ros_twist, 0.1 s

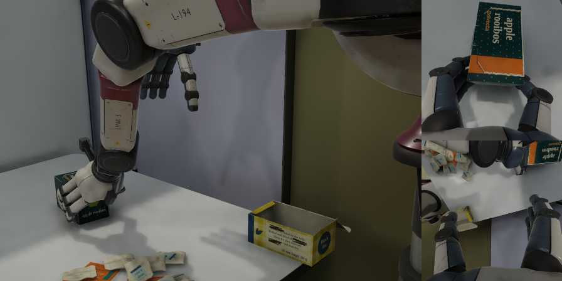R 583 -35 278, 2 9 -100, 98 -22 0, 126, tips 0 -76 145, 23 74 147, 0 74 147, -23 74 147. L 753 64 37, 69 -13 -71, -19 -98 0, 68, tips 0 48 145, 23 -38 147, 0 -38 146, -23 -38 146. Camera -106 617 461, 64 -71 -28, -75 -67 -1

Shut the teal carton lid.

right_twist: {linear: {x: 0.000, y: 0.000, z: 0.000}, angular: {x: 0.00, y: 0.00, z: 0.00}}
right_gripper: {position: 0.126}
right_thumb: {thumb_x: 0.000, thumb_y: 0.000, thumb_z: 0.000}
right_index: {index_x: 0.000, index_y: 0.000, index_z: 0.000}
right_middle: {middle_x: 0.000, middle_y: 0.000, middle_z: 0.000}
right_ring: {ring_x: 0.000, ring_y: 0.000, ring_z: 0.000}
left_twist: {linear: {x: 0.000, y: 0.000, z: 0.000}, angular: {x: 0.00, y: 0.00, z: 0.00}}
left_gripper: {position: 0.074}
left_thumb: {thumb_x: 0.000, thumb_y: 0.018, thumb_z: 0.000}
left_index: {index_x: 0.000, index_y: -0.020, index_z: 0.000}
left_middle: {middle_x: 0.000, middle_y: -0.015, middle_z: 0.000}
left_ring: {ring_x: 0.000, ring_y: -0.015, ring_z: 0.000}
